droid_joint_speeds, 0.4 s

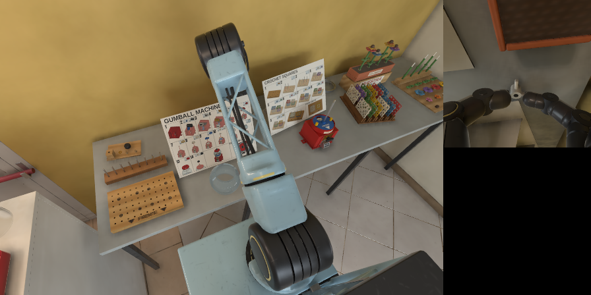R joints 2 62 -19 79 -5 38 3, 818 -281 42, -3 -34 -94, 99 -17 3, 15, tips 0 -21 158, 30 125 157, 0 18 160, -30 125 157. Torso joints 626. Base. Camera 9 175 919, 56 -23 -80, -38 -93 0

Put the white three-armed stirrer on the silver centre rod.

[0.04, 0.11, 0.02, -0.04, -0.01, -0.10, -0.03, 0.90, 0.000, 0.000, 0.000, 0.000, 0.000, 0.000, 0.000, 0.000, 0.000, 0.000, 0.000, 0.000, 0.001, 0.000, 0.000, 0.000]
